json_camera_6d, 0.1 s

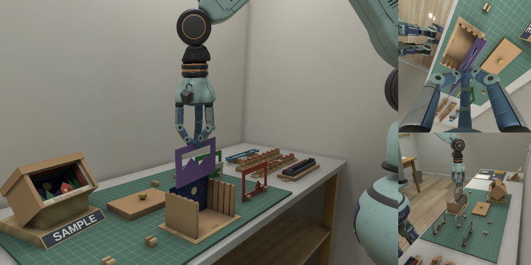R -6 21 710, 2 97 22, -76 -13 64, 0, tips 0 -8 147, 6 5 146, -5 5 146. Base. Camera 349, 2 -98 -17
{"arm": {"position": [-0.006, 0.021, 0.710], "rotation": [-0.649, 0.183, -0.739, -0.761, -0.132, 0.635], "gripper": 0.000, "thumb": [0.000, -0.008, 0.147], "index": [0.006, 0.005, 0.146], "middle": [-0.005, 0.005, 0.146]}, "base": [0.000, 0.000, 0.000]}

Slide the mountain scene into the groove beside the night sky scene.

{"arm": {"position": [-0.006, 0.025, 0.711], "rotation": [-0.648, 0.177, -0.740, -0.761, -0.121, 0.637], "gripper": 0.001, "thumb": [0.000, 0.005, 0.139], "index": [-0.009, -0.005, 0.135], "middle": [0.009, -0.005, 0.136]}, "base": [0.000, 0.000, 0.000]}
